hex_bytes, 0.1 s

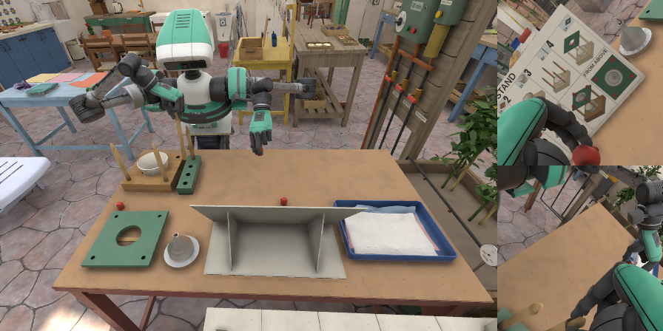R -284 406 804, -1 100 0, 99 1 16, 1, tips 15 33 125, 16 55 126, 7 44 66, -10 42 59, -22 41 53. L 21 496 696, 11 99 -12, 22 10 97, 17, tips 15 -30 124, 23 -61 125, 6 -62 126, -10 -43 56, -22 -42 51. Base. Camera 696, -2 63 77, 100 3 0

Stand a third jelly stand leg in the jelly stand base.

82778C7CC800800800FFF800800800800800800800800800800800800800800800800800800800800800FBF800800800800800800800800800800800800800800800800800800
